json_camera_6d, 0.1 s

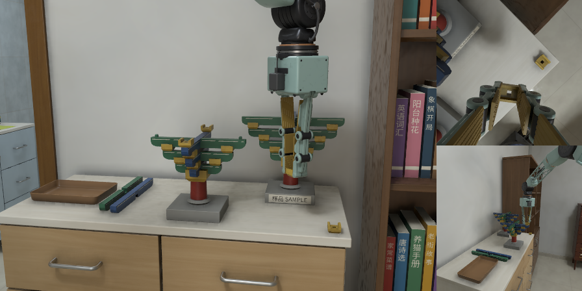R 172 43 1005, 1 98 20, 43 17 -89, 27. Camera 378, -1 -98 -19
{"arm": {"position": [0.172, 0.043, 1.005], "rotation": [0.905, -0.096, 0.414, 0.425, 0.174, -0.888], "gripper": 0.027}}

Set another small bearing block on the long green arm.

{"arm": {"position": [0.155, 0.017, 1.010], "rotation": [0.827, -0.114, 0.550, 0.562, 0.153, -0.813], "gripper": 0.000}}
